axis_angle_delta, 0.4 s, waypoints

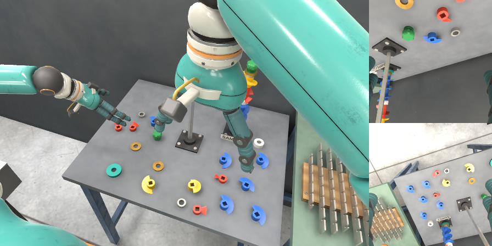R 354 -113 470, 0 0 -100, 0 100 0, 126, tips 0 -75 146, 12 74 147, -12 74 147. L 529 305 190, 63 -20 -75, 38 92 8, 126, tips 0 75 145, 12 -74 147, -12 -74 147. Base. Camera 131 -217 763, 59 36 -72, 55 -83 3

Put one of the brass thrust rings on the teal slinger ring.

left position: -4.5 1.7 -1.1; rotation: -0.39 0.66 0.64 25.4
